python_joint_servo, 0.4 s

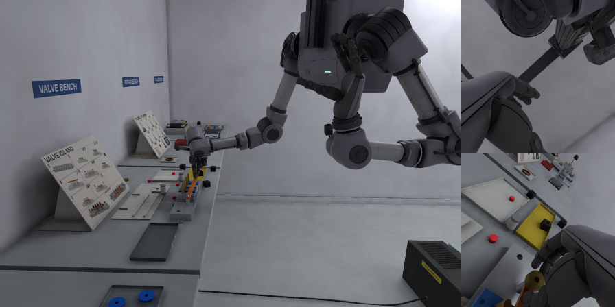R joints 7 15 75 -21 -92 104, 396 -497 86, -1 0 -100, -27 -96 0, 34, tips 15 22 124, 23 71 125, 5 72 125, -11 40 65, -27 38 58. L joints -40 11 137 7 69 5, 244 277 573, 76 -17 62, 61 -13 -78, 96, tips 15 12 123, 26 -105 124, 5 -106 125, -16 -106 122, -40 -102 103. Torso joints 668. Base. Camera 634 948 545, -26 -93 -24, -96 27 1
right.servo_j([0.119, 0.265, 1.309, -0.366, -1.597, 1.811])
right.gripper.move(0.034)
right.move_thumb(0.015, 0.022, 0.124)
right.move_index(0.023, 0.071, 0.125)
right.move_middle(0.005, 0.072, 0.125)
right.move_ring(-0.011, 0.040, 0.065)
right.move_little(-0.027, 0.038, 0.058)
left.servo_j([-0.700, 0.199, 2.398, 0.129, 1.202, 0.080])
left.gripper.move(0.096)
left.move_thumb(0.015, 0.012, 0.123)
left.move_index(0.026, -0.105, 0.124)
left.move_middle(0.005, -0.106, 0.125)
left.move_ring(-0.016, -0.106, 0.122)
left.move_little(-0.040, -0.102, 0.103)
torso.move(0.668)
base.move(0.000, 0.000, 0.000)

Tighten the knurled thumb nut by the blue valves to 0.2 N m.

right.servo_j([-0.153, 0.390, 1.568, -0.214, -1.115, 1.181])
right.move_thumb(0.015, 0.023, 0.124)
right.move_ring(-0.011, 0.040, 0.066)
right.move_little(-0.027, 0.038, 0.060)
left.servo_j([-0.699, 0.198, 2.398, 0.128, 1.201, 0.081])
